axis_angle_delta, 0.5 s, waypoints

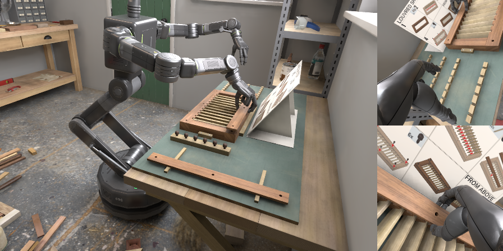R 638 -135 854, 0 0 -100, 99 -15 0, 39, tips 14 19 124, 24 73 125, 6 73 125, -10 43 56, -22 42 51. L 547 340 963, 0 -1 -100, -66 75 0, 96, tips 15 12 123, 24 -106 124, 6 -106 125, -10 -40 66, -22 -39 60. Base. Camera 642 -1271 1333, -20 86 -47, 97 26 5

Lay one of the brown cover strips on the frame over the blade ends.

right position: 0.0 -0.2 -0.6; rotation: -0.09 0.12 -0.99 0.5; gripper: 2.4; thumb: 0.2 1.8 -0.4; index: -0.1 -0.9 -0.2; middle: 0.0 -0.8 -0.3; ring: 0.0 -0.1 0.0; little: 0.0 0.0 0.0
left position: 0.0 0.0 0.0; thumb: 0.0 0.0 0.0; index: 0.0 0.0 0.0; middle: 0.0 0.0 0.0; ring: 0.0 0.0 -0.1; little: 0.0 0.0 0.0
base: 0.0 0.0 0.0
